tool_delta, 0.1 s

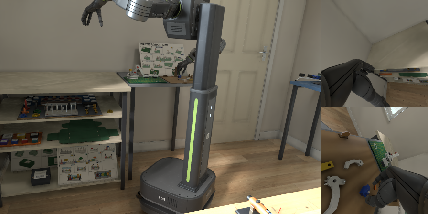R 186 358 2183, -19 94 28, -86 -2 -52, 19, tips 13 17 105, 13 61 106, 6 36 62, -8 34 55, -18 33 50. L -343 9 1434, 0 100 0, 87 0 -50, 81, tips 13 10 103, 18 -89 104, 3 -90 105, -11 -90 102, -24 -88 86. Base. Camera 1205, 2 29 96, 100 -6 0

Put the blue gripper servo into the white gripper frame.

R507500519501500500501t500500500i500500500m500500499r500500500l500500500 L500500500500500500500 B500500500
